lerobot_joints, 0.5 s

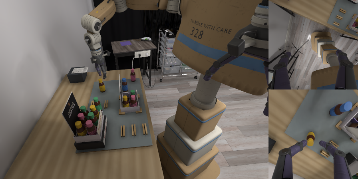R joints 98 46 -125 74 -63 14 19, 427 -437 136, -1 1 -100, -20 98 1, 34, tips 0 -26 146, 0 25 147. L joints 137 31 -96 138 -70 40 -68, 242 191 376, 0 0 -100, 0 -100 0, 126, tips 0 75 146, 0 -74 147. Torso joints 647. Base. Camera 564 300 591, -34 -70 -63, -88 47 -4
{"right_j1.pos": 98.0, "right_j2.pos": 45.6, "right_j3.pos": -125.3, "right_j4.pos": 74.5, "right_j5.pos": -62.6, "right_j6.pos": 13.6, "right_j7.pos": 19.0, "right_grip.pos": 27, "right_thumb_x.pos": 0.0, "right_thumb_y.pos": -25.5, "right_thumb_z.pos": 146.1, "right_index_x.pos": 0.0, "right_index_y.pos": 25.1, "right_index_z.pos": 146.7, "left_j1.pos": 136.5, "left_j2.pos": 30.9, "left_j3.pos": -96.1, "left_j4.pos": 137.7, "left_j5.pos": -70.3, "left_j6.pos": 39.5, "left_j7.pos": -68.2, "left_grip.pos": 100, "left_thumb_x.pos": 0.0, "left_thumb_y.pos": 74.6, "left_thumb_z.pos": 146.0, "left_index_x.pos": 0.0, "left_index_y.pos": -74.0, "left_index_z.pos": 146.6, "t1.pos": 647.1, "forward.pos": 0.0, "left.pos": 0.0, "turn_left.pos": 0.0}

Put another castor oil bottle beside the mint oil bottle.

{"right_j1.pos": 95.9, "right_j2.pos": 42.4, "right_j3.pos": -126.0, "right_j4.pos": 67.3, "right_j5.pos": -61.2, "right_j6.pos": 15.9, "right_j7.pos": 16.3, "right_grip.pos": 27, "right_thumb_x.pos": 0.0, "right_thumb_y.pos": -25.6, "right_thumb_z.pos": 146.1, "right_index_x.pos": 0.0, "right_index_y.pos": 25.2, "right_index_z.pos": 146.7, "left_j1.pos": 136.6, "left_j2.pos": 30.9, "left_j3.pos": -96.1, "left_j4.pos": 137.8, "left_j5.pos": -70.3, "left_j6.pos": 39.6, "left_j7.pos": -68.1, "left_grip.pos": 100, "left_thumb_x.pos": 0.0, "left_thumb_y.pos": 74.6, "left_thumb_z.pos": 146.0, "left_index_x.pos": 0.0, "left_index_y.pos": -74.0, "left_index_z.pos": 146.6, "t1.pos": 647.1, "forward.pos": 0.0, "left.pos": 0.0, "turn_left.pos": 0.0}
